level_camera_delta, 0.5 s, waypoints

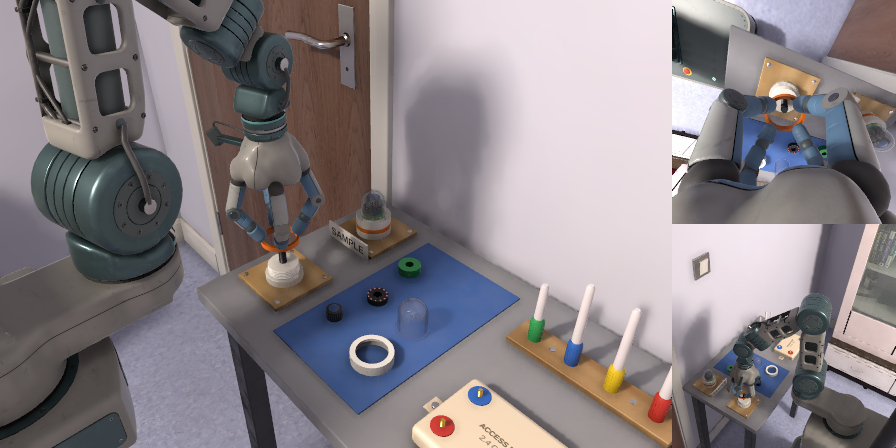R -110 494 716, 0 100 0, 97 0 24, 38, tips 0 -27 156, 29 0 156, 0 30 157, -29 0 156. Camera 591, -2 56 83, 100 4 0

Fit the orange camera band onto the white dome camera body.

R500539499500500500485t500507497i488500495m500487495r512500495
